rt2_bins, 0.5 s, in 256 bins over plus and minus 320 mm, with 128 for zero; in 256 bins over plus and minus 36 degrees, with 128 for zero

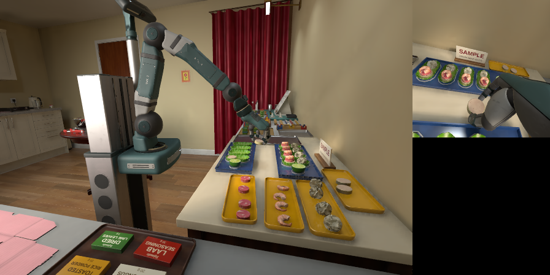R 520 58 95, 3 40 -92, 86 -48 -18, 20, tips 15 22 124, 15 70 125, 6 43 69. Base. Camera 424 -799 314, -15 96 -23, 99 14 -4

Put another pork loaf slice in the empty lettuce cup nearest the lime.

0 96 149 115 133 139 150 241 128 128 128 128 128 128 128 128 128 128 128 128
